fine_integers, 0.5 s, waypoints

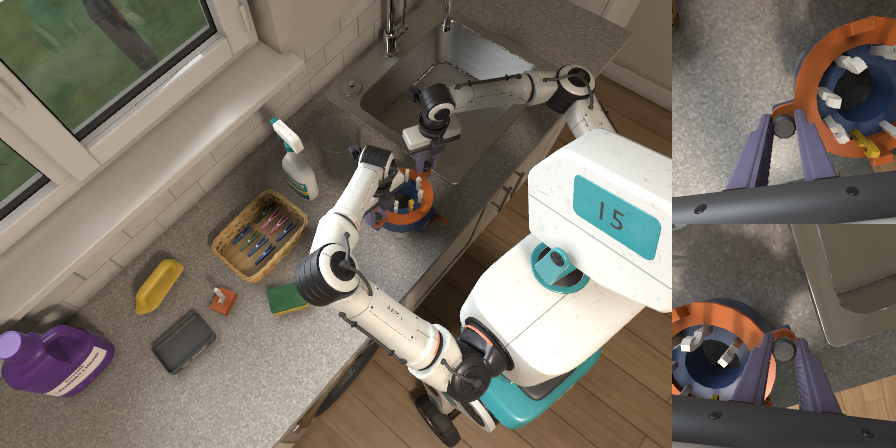R 479 -83 109, 0 0 -100, -31 -95 0, 25. L 444 110 109, 0 0 -100, 4 -100 0, 25. Base. Camera 39 439 1211, 37 -20 -91, -60 -79 -8
47871,-8281,10856,-31001,4990,-16,2545,44427,10988,10939,31378,550,-11,2545,0,0,0

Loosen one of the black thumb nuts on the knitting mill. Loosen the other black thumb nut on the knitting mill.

47872,-8298,10965,-30017,-9191,0,0,44301,11012,10906,26505,16957,-30,49,4,3,-2
